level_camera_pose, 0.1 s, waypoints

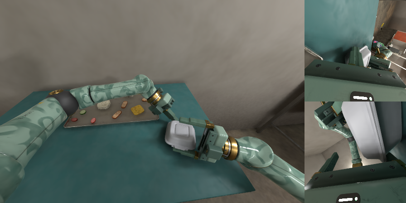R 91 309 179, -96 0 27, -9 95 -30, 110. L 102 364 289, 68 64 -35, 57 -76 -30, 0. Base. Head 17 41. Camera 400, 0 66 75, 100 0 0
R523577295404500527491595470110 L526591322568564465557424470000 B500500500 E500500

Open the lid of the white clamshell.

R521579288404499528498600498110 L526591323568564464557423470000 E499500
